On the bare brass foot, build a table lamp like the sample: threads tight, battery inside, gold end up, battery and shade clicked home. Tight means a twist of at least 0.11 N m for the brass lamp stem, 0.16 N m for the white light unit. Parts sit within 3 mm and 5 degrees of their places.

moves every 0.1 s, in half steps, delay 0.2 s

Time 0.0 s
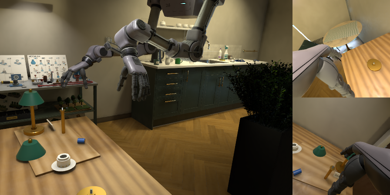C516 R410573538496598479417485446096t515488623i526605624m505606625r484606622l460602603e502520600 L485555451482598492436494577096t515512623i526395624m505394625r484394622l460398603e552518512

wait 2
Rr501490501l500498501
Rr504458494l505476507
Rr505437467l511447495
Rr503449447l512440467
Rr501478457l507462454
Rr500496479l501490466
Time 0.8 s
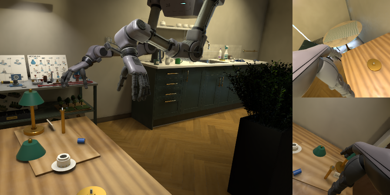C516 R410572538496598479417485446096t515488623i526605624m505606625r489550602l469560606e502520600 L485555451482598493436494577096t515512623i526395624m505394625r484394622l460398603e552518512

Rr500499493l499502485
Rr500500495l500501494
Rl500500496 B502499506
B507496519
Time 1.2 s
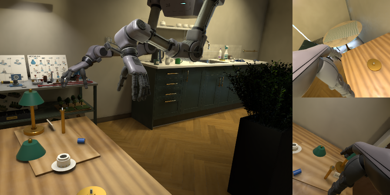C516 R410572538496598479417485446096t515488623i526605624m505606625r489539569l473538563e502520600 L485555451482598493436494577096t515512623i526395624m505394625r484394622l460398603e552518512

B515492537
B521490552
B524489560
B524488562
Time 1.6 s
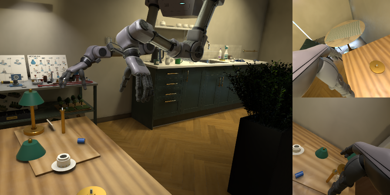C516 R410573529497598479420485442096t515488623i526605624m505606625r489540566l473538559e498520597 L490555448483598492432494573096t515512623i526395624m505394625r484394622l460398603e552518512

B521489556
B516492542
B509496524
hold
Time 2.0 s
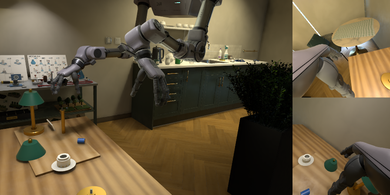C516 R411572500501598479433485427096t515488623i526605624m505606625r489540566l473538559e484520582 L505555435484598489419494559096t515512623i526395624m505394625r484394622l460398603e555518510

hold
hold
hold
hold
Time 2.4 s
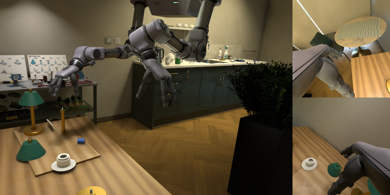C516 R413573496502598479435485426096t515488623i526605624m505606625r489540566l473538559e484520581 L508555434485598488418494557096t515512623i526395624m505394625r484394622l460398603e555518510

hold
R491494516504500501500t500503501i500497501m500497500
R481488535508500500500t500506501i499494501m500493500
R471488553510498500500t500509501i499491501m500491500
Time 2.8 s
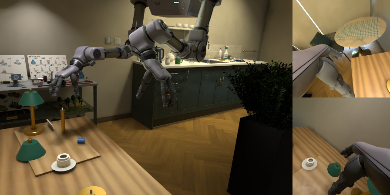C516 R412572497502598480435486425096t515488623i526605625m505606625r489540566l473538559e484520582 L508555433485598488418495557096t515512623i526395624m505394625r484394622l460398603e555518510

R463494567515498501500t500510501i499490500m500490500
R461502574517498502500t500510500i499490500m500489500
R461508574515498501500t500511500i499490500m500489500
R463512567515500501500t500511500i499490500m500489500
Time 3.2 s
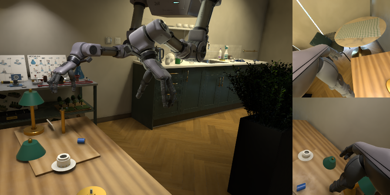C516 R406570509501599488436491424081t515499625i525593626m505595625r489540566l473538559e480522587 L508555434485598488418494557096t515512623i526395624m505394625r484394622l460398603e555518510

R469516558513500501500t500511500i499490500m500489500
R478516542511498502500t500501500i500501500m500499500
R486514528508498500500t500514499i500495500m500494499r500501499l500500499
R493508514t500499500i500498500m500498500r500501500l500499500
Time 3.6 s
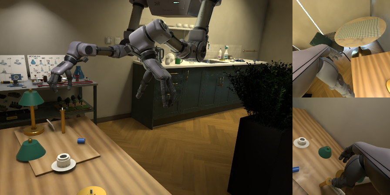C516 R398573523500600497436498423054t515512625i524581626m505581625r489540566l473538559e474523596 L508555433485598488418494557096t515512623i526395624m505394625r484394622l460398603e555518510

Rt500502500i500496500m500495500
R500500500t500506499i500496499m500497500
Rt501525495i499489498m500490497r500500498l500501498
Rt500501500i500499500m500499500r500499500l500501500
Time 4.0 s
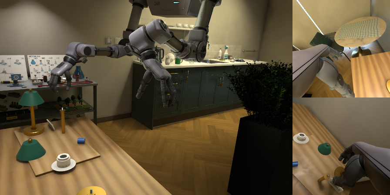C516 R397575526500600500437500422047t515516624i523578626m505577625r489541566l473537559e472523598 L508555433485598488418494557096t515512623i526395624m505394625r484394622l460398603e555518510

R500510500t500492501m500503501e500510500 L500510500e500510500
R500526500e500526500 L500526500e500526500
R500540500e500538500 L500540500e500538500
R500548500e502542500 L500550500e500542502
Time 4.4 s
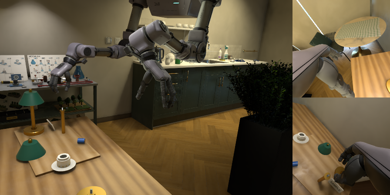C516 R397577526500600500437500422042t515520624i523576625m505576625r489540566l473538559e472523598 L508557433485598488418494557096t515512623i526395624m505394625r484394622l460398603e555518510

R500550500e502542500 L500550500e500544502
R500546500e502542500 L500546500e500542502
R500542500e500542500 L500540500e500542500
R500538500e500544500 L500536500e500542500
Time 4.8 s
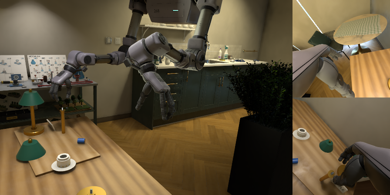C516 R397587526500600500437500422046t515516624i523577626m505577625r489540566l473538559e472532598 L508567434485598488418495557096t515512623i526395624m505394625r484394622l460398603e555527510

R500524500e500538502 L500524500e500538498
R500508500
hold
hold
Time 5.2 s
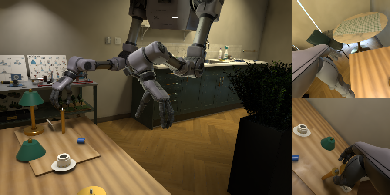C516 R397593526500600500437500422046t515516624i523577626m505578625r489540566l473538559e472541598 L508573434485598488418494557096t515512623i526395624m505394625r484394622l460398603e555536510

hold
hold
R500524500
R500544500498502500500
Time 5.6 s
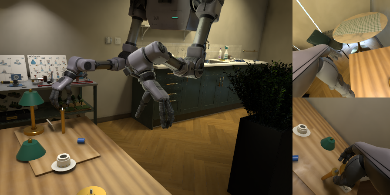C516 R397593526500600500437500422046t515516624i523577626m505578625r489540566l473538559e472541598 L508573433485598488418494557096t515512623i526395624m505394625r484394622l460398603e555536510

R500538500
R500520500
R500514498
R500516500
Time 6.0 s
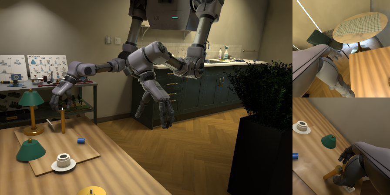C516 R397600526500600499436500423046t515516624i523577626m505578625r489540566l473538559e472541597 L508573433485598488418495557096t515512623i526395624m505394625r484394622l460398603e555536510

R500520500
R500518500
R500518500
R500518500t500503500i500498500m500498500
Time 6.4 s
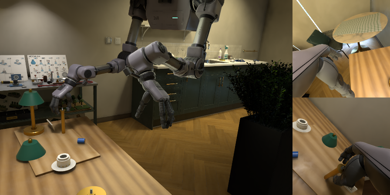C516 R397604526500600499436500423046t515516624i523577626m505578625r489540566l473538559e472541597 L508573433485598488418494557096t515512623i526395624m505394625r484394622l460398603e555536510

R500514500t500506500i499495500m500495500
R500508500m500492500
Rt500505500i499494500m500495500
R500502500t500504500i499494500m500495500
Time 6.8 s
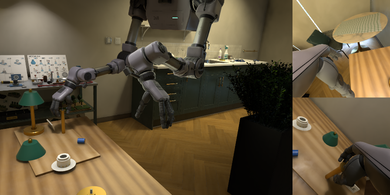C516 R397607526500600499436500423037t515521624i523573626m505573625r489540566l473538559e471541596 L508573433485598488418494557096t515512623i526395624m505394625r484394622l460398603e555536510

Rt500504500m500496500
Rt500499500i500499500m500499500
Rt500507499i500496499m500496499r500501499l500500499
Rt500502500i500496500m500497500r500501500l500499500
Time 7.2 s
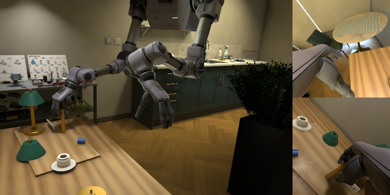C516 R397607526500600499436500423028t515525624i522568626m505568625r489540566l473538559e471541596 L508573433485598488418494557096t515512623i526395624m505394625r484394622l460398603e555536510

Rt500504500i500495500m500495500
Rt500503500i500496500m500496500r500500501l500500501
Rt500504500i499495500m500495500
Rt500504500i500495500m500495500
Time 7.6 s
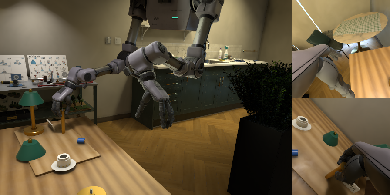C516 R397607526500600499436500423020t515528624i522563625m505564625r489541566l473537559e471541596 L508573433485598488418494557096t515512623i526395624m505394625r484394622l460398603e555536510

Rt500504500i500495500m500496500
Rt500499500i499494500m500499500
Ri499494500
Rt500507499i500497499m500497499l500500499
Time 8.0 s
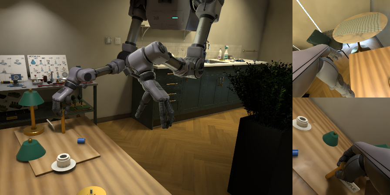C516 R397607526500600499436499423012t515531625i521558626m505559626r489540566l473538560e471541596 L508573433485598488418494557096t515512623i526395624m505394625r484394622l460398603e555536510

Rt501517495i500496497m500493497r500500497l500500497
Rt502518495m500493497
R500498500i500495498m500491496r500500497l500500497
R500488500m500490496r500500497l500500498
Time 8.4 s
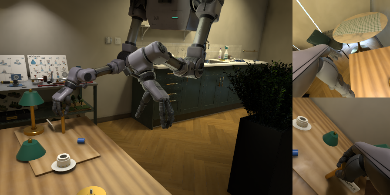C516 R397607526500600499436500423008t515534624i521555624m505559625r489540564l473538557e471541596 L508573433485598488418494557096t515512623i526395624m505394625r484394622l460398603e555536510

R500476500t501514495i500494498l500500498
R500464500t500515495r500500497l500500498
R500456500m500489495r500500497l500500498
R498446500t501517494i500494498m500488494l500501498
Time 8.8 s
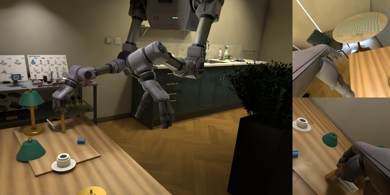C516 R397604526500600499436499423007t516534624i521554625m505559626r489540561l473538555e472541596 L508573433485598488418494557096t515512623i526395624m505394625r484394622l460398603e555536510

R498442500t502519493i499493498m500487494r500501497l500501498
R500452500t502520493l500501498
R500470500
R500486500m500486494r500501499l500501499
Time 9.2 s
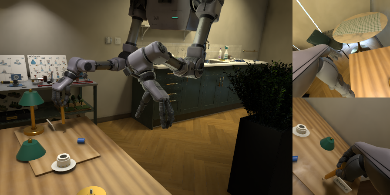C516 R397593526500600499436499423007t515534624i521553625m505559626r488541557l473539552e472541598 L508573433485598488418494557096t515512623i526395624m505394625r484394622l460398603e555536510

hold
R500498500
hold
hold
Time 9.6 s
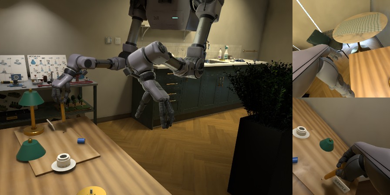C516 R397590526500600499436500423006t515535624i521553625m505559626r488542556l472540551e472541598 L508573433485598488418494557096t515512623i526395624m505394625r484394622l460398603e555536510

B501499504
B503497512
B505494522
B507492531
B509490539
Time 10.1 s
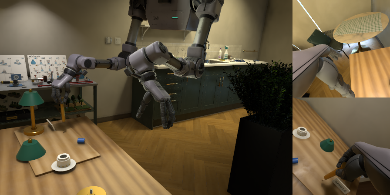C516 R397590524500600499437500422006t515535624i521553625m505559626r488542556l472540551e471541597 L510573433485598488417494555096t515512623i526395624m505394625r484394622l460398603e556536510

B512488546
Rt501519493m500486492r500501500l500501500 B514487554
B515485560
B516484565
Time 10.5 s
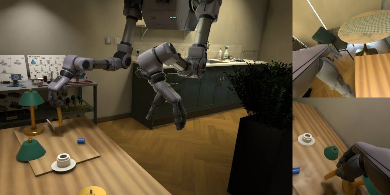C516 R399590508500600499446500416006t515535624i521553625m505559626r488542556l472540551e464541589 L521573430487598486411494546096t515512623i526395624m505394625r484394622l460398603e558536512

R500500500 B518482572
B519482574
B520481578
B521481581
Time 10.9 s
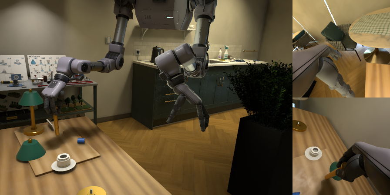C516 R407590476500600500467500406006t515535624i521553625m505559625r488543556l472540551e452541568 L544573428490598484403494525096t515512623i526395624m505394625r484394622l460398603e562536517

B521480582
B521480583
B520480582
B520481580
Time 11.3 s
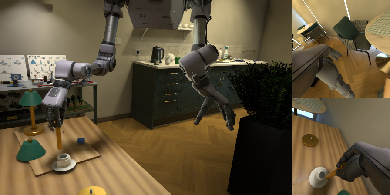C516 R425590445500600500491500400006t515535624i521553625m505559625r488543556l472540551e446541545 L569573432494598482400494501096t515512623i526395624m505394625r484394622l460398603e565536522

B520481578
B519482574
B517483569
B515485563
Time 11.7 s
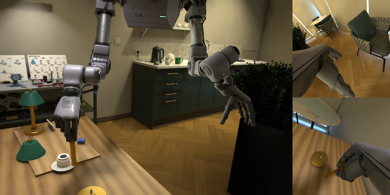C516 R449590420500600500515500401006t515535624i521553625m505559625r488543556l472540551e446541522 L592573442499598481403494477096t515512623i526395624m505394625r484394622l460398603e567536528

B514486558
B513487551
B511489543
Ri500495498m500485493 B508491534
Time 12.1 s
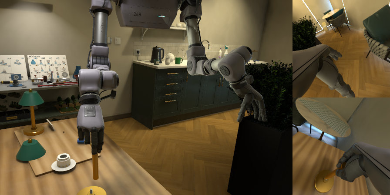C516 R469590407500600500531500405006t515535624i521553625m505559625r488543556l472540551e448541509 L606573452502598481408494461096t515512623i526395624m505394625r484394622l460398603e567536532

B506493527
B504495518
B503498510
hold
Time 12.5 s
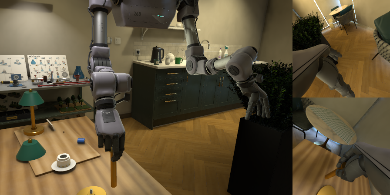C516 R483590399500600500542500409007t515535624i521553625m505559626r488543556l472540551e451541498 L615573460504598481413494450096t515512623i526395624m505394625r484394622l460398603e566536535

hold
hold
hold
L500500500
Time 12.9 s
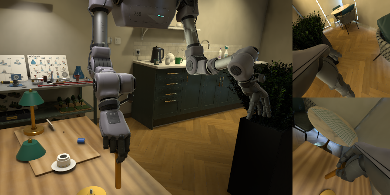C516 R485590398501600500543500410007t515535624i521553625m505559626r488543556l472540551e451541498 L616573460505598482414494450096t515512623i526395624m505394625r484394622l460398603e566536535

hold
hold
R498498500500498500500
R493496504500484500500
R483494506500466500500
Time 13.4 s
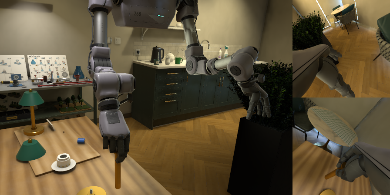C516 R485590398501600500543499410007t515535624i521553625m505559626r488543556l472540551e451541497 L616573460505598481414494450096t515512623i526395624m505394625r484394622l460398603e566536535

R473494508500448498500
R468496511500436498500
R466498512500430498500m500484492
R464500512499428496500
